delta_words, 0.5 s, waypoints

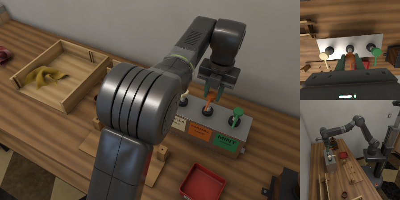R 196 574 511, 0 100 0, 88 0 -47, 29. Camera 805, -1 76 65, 100 1 0

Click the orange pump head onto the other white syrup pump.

R left 1 down 7 close 10
